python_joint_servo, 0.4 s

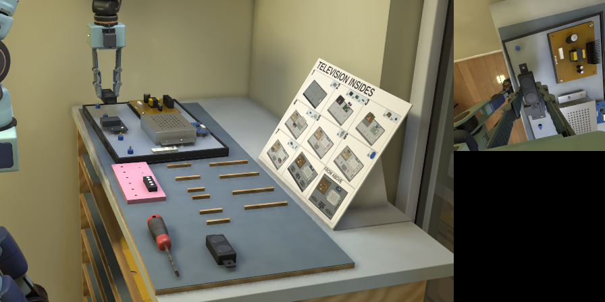R joints -35 25 11 107 -6 49 -43, 363 327 121, 0 0 -100, 100 5 0, 35. Torso joints 398. Base. Camera 57 -1533 644, 32 88 -35, 95 -32 4
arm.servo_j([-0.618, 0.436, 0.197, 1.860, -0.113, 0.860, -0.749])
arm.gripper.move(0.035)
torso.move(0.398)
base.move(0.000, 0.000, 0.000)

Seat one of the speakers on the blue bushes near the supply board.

arm.servo_j([-0.707, 0.553, 0.202, 1.769, -0.143, 0.829, -0.645])
arm.gripper.move(0.027)
